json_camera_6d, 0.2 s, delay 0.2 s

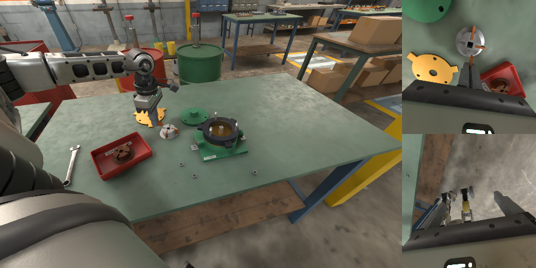R 347 119 174, 0 73 68, 83 38 -41, 110. L -167 -45 586, 0 74 68, -14 67 -73, 4. Base. Head 34 43. Camera 1274, 0 -73 -68
{"right": {"position": [0.347, 0.119, 0.174], "rotation": [0.560, -0.565, 0.606, 0.828, 0.382, -0.410], "gripper": 0.110}, "left": {"position": [-0.167, -0.045, 0.586], "rotation": [0.990, 0.096, -0.104, -0.142, 0.670, -0.729], "gripper": 0.004}, "base": [0.000, 0.000, 0.000], "head": [0.595, 0.750]}

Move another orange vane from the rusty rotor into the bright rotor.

{"right": {"position": [0.347, 0.120, 0.175], "rotation": [0.560, -0.564, 0.606, 0.828, 0.382, -0.410], "gripper": 0.110}, "left": {"position": [-0.162, -0.042, 0.595], "rotation": [0.990, 0.095, -0.105, -0.142, 0.673, -0.726], "gripper": 0.000}, "base": [0.000, 0.000, 0.000], "head": [0.594, 0.750]}
